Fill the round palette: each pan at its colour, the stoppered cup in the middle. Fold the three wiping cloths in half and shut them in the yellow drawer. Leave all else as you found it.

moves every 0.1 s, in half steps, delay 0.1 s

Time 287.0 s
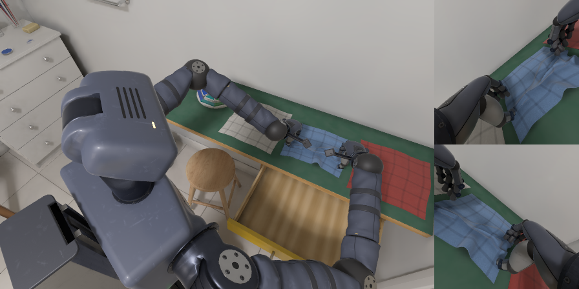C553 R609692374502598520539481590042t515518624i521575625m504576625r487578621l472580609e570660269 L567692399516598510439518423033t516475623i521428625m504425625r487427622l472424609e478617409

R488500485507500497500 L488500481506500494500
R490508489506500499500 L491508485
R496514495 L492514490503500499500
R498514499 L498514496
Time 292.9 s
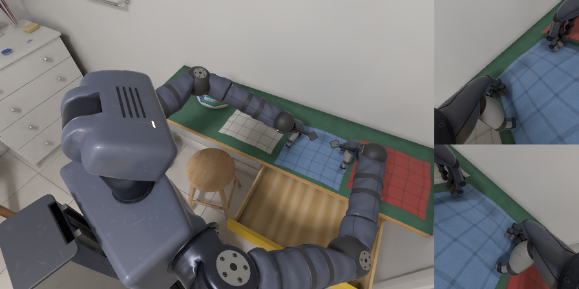C553 R612697377495600504539499592059t515510624i521583625m504583625r487584621l472586609e571656282 L570698402505600497438500421059t515490624i521417625m504417625r487416622l472414609e479623409

R500506500 L500506500
R499502502 L500504500
hold
Lm499499501
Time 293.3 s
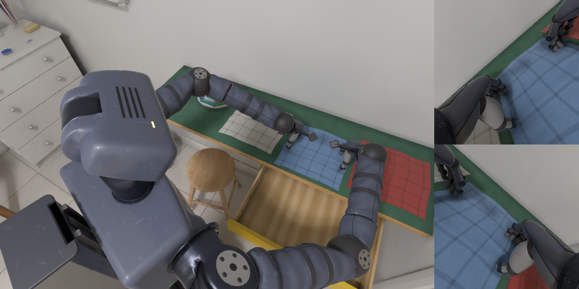C553 R612698377494600502539500592059t515510624i521583625m504583625r487584621l472586609e570656283 L570698402505600497438501421059t515490624i521417625m505417625r487416622l472414609e480623408

Rm500501501 L500502500
hold
R500504500
R500506500 L499504502
hold
R500506500m499501501
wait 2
Rt500509500i500491500m500492500r500492500l500492500 L499506502t500491500i500508500m500508500r500508500l500508500
Rt500504500i500498500m500499500r500494500l500493500 Lt500496500i500501500m500501500r500506500l500506500
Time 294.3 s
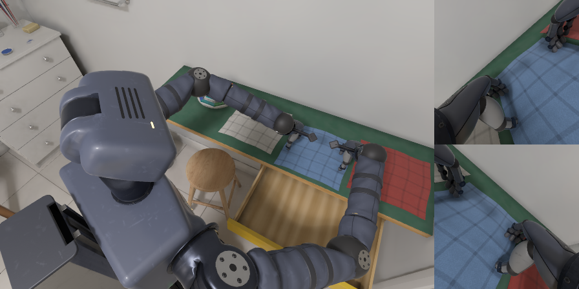C553 R612698377495600503539499592058t515510624i521583625m504583625r487584621l472586609e570656283 L570698401505600497438501422059t515490624i521417625m504417625r487416622l472414609e480623408

Rt500508500i500496500m500497500r500494500l500494500 Lt501490500i500504500m500503500r500505500l500505500
Rt500504500i500495500m501500500r500495500l500497500 Lt501485498i500507499m500506499r500503500l500503500
Ri500495500l500496500 Lt501483497i500509499m500507499r500503500
R500508500t500503500i500495500 L500504500t501486497i500508499m500509499r500504500l500504500
